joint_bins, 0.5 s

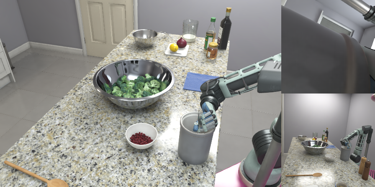R joints -55 -15 1 137 -83 -78 -13, 298 347 171, -11 97 -21, -97 -5 25, 0, tips 8 43 98, 17 32 97, 6 38 53, -9 36 47, -18 35 43. Camera -159 768 732, 74 -36 -57, -44 -90 -1

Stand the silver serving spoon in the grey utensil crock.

128 128 128 128 128 128 128 80 130 113 131 126 146 132 128 128 135 128 127 132 128 127 131
